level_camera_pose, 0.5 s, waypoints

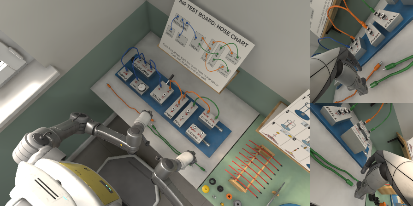R 99 1256 59, 29 93 -24, 73 -6 68, 14, tips 16 29 122, 18 72 124, 7 47 80, -11 43 71. L -154 1257 312, -23 93 28, -57 10 -81, 11, tips 17 -31 122, 18 -71 124, 7 -47 80, -11 -43 71. Base. Camera 2036, -7 95 31, 100 7 0
R525814265529593476573494568014t500500500i500500500m500500500r500500500 L462814328477593528443510419011t500500500i500500500m500500500r500500500 B500500500

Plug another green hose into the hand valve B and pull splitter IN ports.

R525821262538586465568499573014t500499500 L457821326466588532432501427012i500501500
